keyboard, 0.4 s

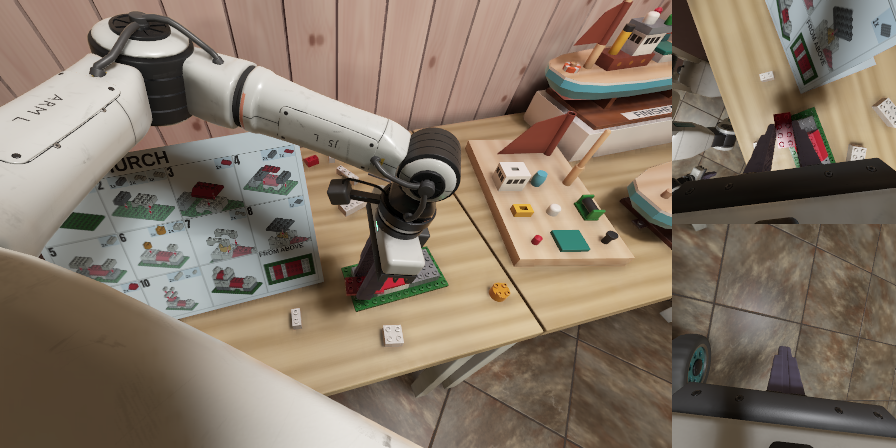R 385 972 -252, 32 94 6, 85 -26 -45, 0. L 47 476 249, -20 98 -2, -5 1 100, 31. Base. Head 25 52. Camera 1305, 0 79 62, 100 0 0

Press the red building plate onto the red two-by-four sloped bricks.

L> d44 f12 w44 q11 j1 x31
